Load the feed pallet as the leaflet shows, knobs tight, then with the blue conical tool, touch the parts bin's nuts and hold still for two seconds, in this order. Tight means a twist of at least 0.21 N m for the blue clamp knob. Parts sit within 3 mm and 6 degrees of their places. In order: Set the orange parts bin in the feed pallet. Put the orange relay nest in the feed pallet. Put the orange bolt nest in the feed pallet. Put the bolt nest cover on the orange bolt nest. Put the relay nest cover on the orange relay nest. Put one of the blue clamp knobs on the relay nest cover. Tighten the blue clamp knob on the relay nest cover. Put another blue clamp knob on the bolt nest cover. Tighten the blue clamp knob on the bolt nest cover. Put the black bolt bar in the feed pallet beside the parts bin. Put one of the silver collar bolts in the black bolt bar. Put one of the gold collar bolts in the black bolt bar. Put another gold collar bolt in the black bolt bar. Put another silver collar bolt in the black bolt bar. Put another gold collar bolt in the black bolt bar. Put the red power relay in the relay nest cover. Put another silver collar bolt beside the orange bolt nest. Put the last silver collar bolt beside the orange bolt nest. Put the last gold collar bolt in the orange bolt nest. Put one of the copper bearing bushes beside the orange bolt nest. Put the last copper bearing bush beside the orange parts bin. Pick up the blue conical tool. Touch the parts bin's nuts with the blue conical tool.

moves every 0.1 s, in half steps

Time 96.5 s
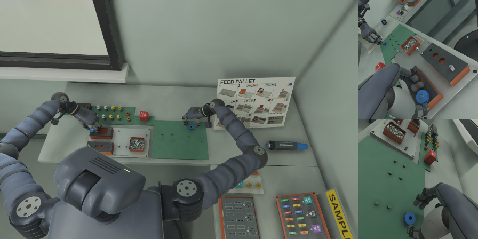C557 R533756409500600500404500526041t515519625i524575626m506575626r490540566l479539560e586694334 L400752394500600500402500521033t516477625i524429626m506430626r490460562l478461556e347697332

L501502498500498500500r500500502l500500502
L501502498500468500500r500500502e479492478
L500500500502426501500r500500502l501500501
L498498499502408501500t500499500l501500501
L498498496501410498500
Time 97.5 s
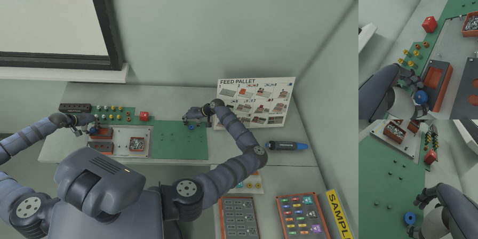C557 R533756409500600500404500526041t515519625i524575626m506575626r490540566l479539560e586694334 L400752394499600500442499419029t515475625i524431626m506431626r490460566l479461559e334693315

Lt500497500i500506500m500506500
Lt500500499i500506500m500506500
Li500506500m500501500
Li500506499
Lt501493499i500502499m500504499
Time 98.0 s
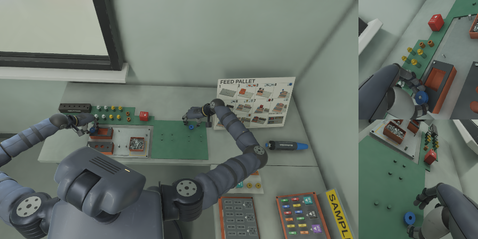C557 R533756409500600500404500526041t515519625i524575626m506575626r490540566l479539560e586694334 L400752394500600500446500416023t515476624i524439626m507436626r490460566l479461559e334694315

Lt502481495i499507497m499510496r500500498l500500499
Lt502475492i498510496m499512495r500500497l500500497
Li498511496
Lm500511495r500500497l501500497
L500500500t502476492i498511496m500512495r500500497
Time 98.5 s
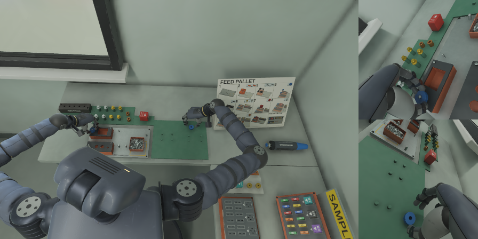C557 R533756409500600500404500526041t515519625i524575626m506575626r490540566l479539560e586694334 L400752394500600500446500416019t515473624i524440625m506437625r491460562l479461556e334694315

L500500500500512500500i497512496l500499498
L500500500500542500500t502475492r499500497l500500498
L500500500500566500500t502473491i497513495m499513494l500500498
L500500500500576500500i498514494r500499497l500499498
L500500500500578500500t498470489i498516494m499513494
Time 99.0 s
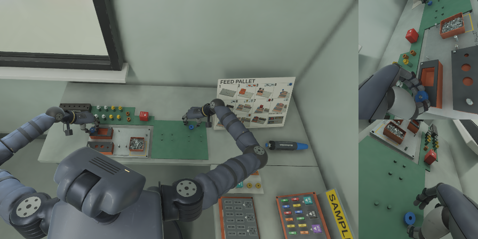C557 R533756409500600500404500526041t515519625i524575626m506575626r490540566l479539560e586694334 L400752394500600500412500452017t521472624i523439625m506439625r490459557l479459552e336694318

L500500500500580500500t495470488i498516494m500513494l500499499
L500500500500580500500t493471488r499499499l500499499
L502500501500580500500t492471488
L502500501500570500500t491471488r500499499
L502500501500540500500t489471488r500498499
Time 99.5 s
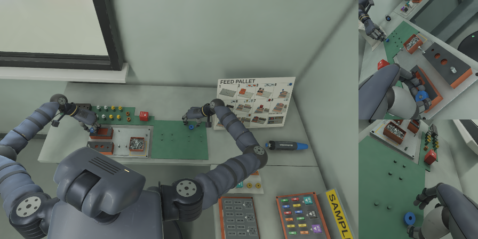C557 R533756409500600500404500526041t515519625i524575626m506575626r490540566l479539560e586694334 L400752394501600500402501518016t525471624i524439625m506440624r490458556l478458551e345698330

Lt487472488
hold
Lt485471488
Lt492481494i499510497m500508497
L500498503t497495499i500502499m500502499
Lt500501500i500499500m500499500
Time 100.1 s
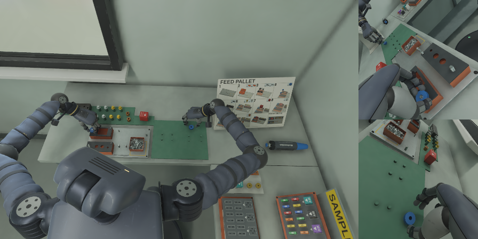C557 R533756409500600500404500526041t515519625i524575626m506575626r490540566l479539560e586694334 L400752394500600500402500519017t526472624i524438625m506440625r490457556l478458551e346698331

Lt499502500i499498500m500497500
Lt498503500i499497500m500496500
Lt497505500i500494500m500493500r500501501l500500501
Lt492505500i500493500m500493500r500502504l501502503
Lt491504500i500495500r500501503l501503504
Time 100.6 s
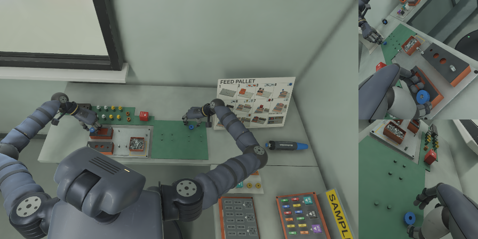C557 R533756409500600500404500526041t515519625i524575626m506575626r490540566l479539560e586694334 L400752395500600500402500520032t521478624i524431625m506431625r490458558l479460553e347698331

L498500499t493500501r500501506l501502506
hold
Lt498498500r500500503
Lm501500501r500500502l500500502
L500502500500488500500r500500502
